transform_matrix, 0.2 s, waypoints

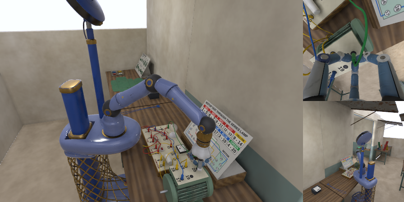R 547 -288 222, 0 1 -100, 73 -68 0, 7, tips 0 -13 133, 11 9 133, -4 7 130. Base. Camera 338 -886 909, -4 88 -48, 100 4 1
matrix: 0.683 0.730 -0.001 0.547 0.730 -0.683 0.006 -0.288 0.004 -0.005 -1.000 0.222; gripper: 0.007; thumb: 0.000 -0.013 0.133; index: 0.011 0.009 0.133; middle: -0.004 0.007 0.130
base: 0.000 0.000 0.000

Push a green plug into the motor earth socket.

matrix: 0.684 0.730 0.000 0.546 0.730 -0.684 0.008 -0.289 0.006 -0.006 -1.000 0.219; gripper: 0.000; thumb: 0.000 -0.006 0.129; index: 0.004 0.000 0.127; middle: -0.004 0.002 0.129
